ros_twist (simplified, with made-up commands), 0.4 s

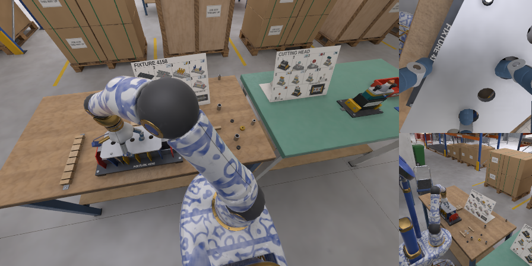R 371 378 142, 1 0 -100, 100 0 1, 72, tips 0 -48 146, 37 22 146, -35 22 146. Base. Camera 10 139 714, 54 -10 -83, -18 -98 0

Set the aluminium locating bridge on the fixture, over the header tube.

twist: {linear: {x: 0.001, y: 0.001, z: -0.008}, angular: {x: 0.00, y: 0.00, z: 0.00}}
gripper: {position: 0.057}
thumb: {thumb_x: 0.000, thumb_y: 0.000, thumb_z: 0.000}
index: {index_x: 0.000, index_y: 0.000, index_z: 0.000}
middle: {middle_x: 0.000, middle_y: 0.000, middle_z: 0.000}
cmd_vel: {linear: {x: 0.000, y: 0.000}, angular: {z: 0.000}}
